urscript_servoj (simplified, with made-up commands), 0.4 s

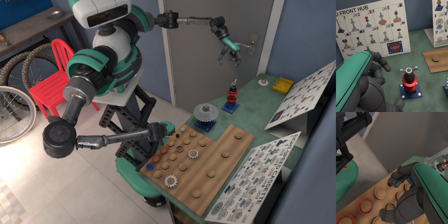R joints 94 86 -122 126 112 -46 -70, 283 -217 114, 0 2 -100, -2 100 2, 53, tips 15 13 124, 24 81 126, 6 81 126, -10 40 66, -22 39 60. L joints 45 59 -39 101 79 -60 25, 525 213 251, -8 -42 -90, -98 19 -1, 40, tips 15 -9 117, 15 -85 118, 6 -43 75, -9 -40 66, -21 -39 60. Torso joints 382. Base. Camera 567 -792 995, -26 62 -74, 95 28 -10
right: servoj([1.6417, 1.4930, -2.1229, 2.1914, 1.9464, -0.8036, -1.2215])
right: rq_move(113)
right: set_thumb([0.015, 0.013, 0.124])
right: set_index([0.024, 0.081, 0.126])
right: set_middle([0.006, 0.081, 0.126])
right: set_ring([-0.010, 0.040, 0.066])
right: set_little([-0.022, 0.039, 0.060])
left: servoj([0.7914, 1.0357, -0.6749, 1.7665, 1.3843, -1.0458, 0.4437])
left: rq_move(147)
left: set_thumb([0.015, -0.009, 0.117])
left: set_index([0.015, -0.085, 0.118])
left: set_middle([0.006, -0.043, 0.075])
left: set_ring([-0.009, -0.040, 0.066])
left: set_little([-0.021, -0.039, 0.060])
set_torso([0.382])
set_base([0.000, 0.000, 0.0000])

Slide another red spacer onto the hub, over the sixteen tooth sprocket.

right: servoj([1.5367, 1.3729, -2.1410, 2.0366, 2.0510, -0.8755, -1.5936])
right: rq_move(112)
right: set_index([0.023, 0.082, 0.126])
right: set_middle([0.006, 0.082, 0.126])
right: set_little([-0.021, 0.039, 0.060])
left: servoj([0.7915, 1.0357, -0.6747, 1.7656, 1.3852, -1.0458, 0.4425])
left: rq_move(148)
left: set_thumb([0.016, -0.009, 0.117])
left: set_index([0.015, -0.084, 0.118])
left: set_ring([-0.009, -0.040, 0.065])
